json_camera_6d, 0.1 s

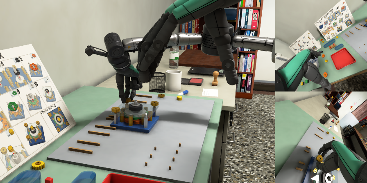R -39 21 1091, 0 96 28, 43 -25 87, 25, tips 14 27 124, 24 66 125, 5 66 125, -10 40 61, -22 40 55. L 73 -25 445, -1 96 28, 98 7 -21, 96, tips 15 12 123, 21 -106 124, 4 -106 125, -13 -107 122, -28 -104 102. Base. Camera 408, 1 -96 -28
{"right": {"position": [-0.039, 0.021, 1.091], "rotation": [-0.901, -0.123, 0.417, 0.434, -0.249, 0.866], "gripper": 0.025, "thumb": [0.014, 0.027, 0.124], "index": [0.024, 0.066, 0.125], "middle": [0.005, 0.066, 0.125], "ring": [-0.010, 0.040, 0.061], "little": [-0.022, 0.040, 0.055]}, "left": {"position": [0.073, -0.025, 0.445], "rotation": [0.217, -0.275, 0.937, 0.976, 0.069, -0.206], "gripper": 0.096, "thumb": [0.015, 0.012, 0.123], "index": [0.021, -0.106, 0.124], "middle": [0.004, -0.106, 0.125], "ring": [-0.013, -0.107, 0.122], "little": [-0.028, -0.104, 0.102]}, "base": [0.000, 0.000, 0.000]}

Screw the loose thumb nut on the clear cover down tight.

{"right": {"position": [-0.038, 0.021, 1.091], "rotation": [-1.000, -0.009, 0.029, 0.031, -0.280, 0.960], "gripper": 0.029, "thumb": [0.015, 0.024, 0.124], "index": [0.024, 0.068, 0.125], "middle": [0.005, 0.069, 0.124], "ring": [-0.010, 0.040, 0.061], "little": [-0.021, 0.040, 0.056]}, "left": {"position": [0.073, -0.025, 0.445], "rotation": [0.217, -0.274, 0.937, 0.976, 0.069, -0.206], "gripper": 0.096, "thumb": [0.015, 0.012, 0.123], "index": [0.021, -0.106, 0.124], "middle": [0.004, -0.106, 0.125], "ring": [-0.013, -0.107, 0.122], "little": [-0.028, -0.104, 0.102]}, "base": [0.000, 0.000, 0.000]}
